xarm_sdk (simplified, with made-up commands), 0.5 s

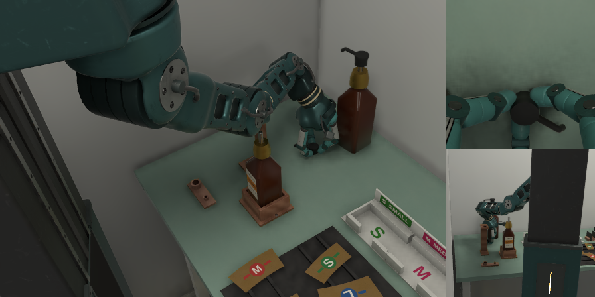R 440 364 16, 0 0 -100, -86 51 0, 17, tips 0 -13 151, 17 10 151, -14 8 151. Base. Camera 125 -483 872, 7 73 -68, 97 -19 -11
arm.set_servo_cartesian([440.1, 364.2, 15.6, 179.9, 0.1, -121.0])
arm.set_gripper_position(95)
arm.move_thumb(0.0, -13.5, 150.6)
arm.move_index(16.9, 9.8, 151.0)
arm.move_middle(-14.4, 8.3, 150.9)
base.move(0.0, 0.0, 0.0)

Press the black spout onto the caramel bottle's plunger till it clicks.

arm.set_servo_cartesian([440.1, 364.4, 26.3, 179.9, 0.2, -121.0])
arm.set_gripper_position(137)
arm.move_thumb(0.0, 14.1, 132.2)
arm.move_index(-19.6, -10.9, 120.8)
arm.move_middle(21.1, -11.8, 120.1)
